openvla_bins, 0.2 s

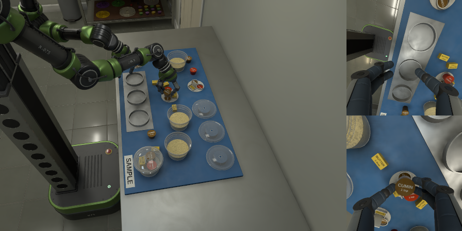R -28 -122 1267, -2 62 78, -94 -28 20, 32, tips 0 -25 145, 12 25 146, -12 25 146. L -243 -214 1238, -2 63 78, 94 -26 23, 45, tips 0 31 145, 12 -30 146, -12 -31 147. Base. Camera 985, 2 -62 -78

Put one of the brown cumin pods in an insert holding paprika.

128 134 136 128 128 128 35 128 128 128 128 128 128 128 128 128 128 128 128 128 128 128 90 128 128 128 128 128 128 128 128 128 128 128 128
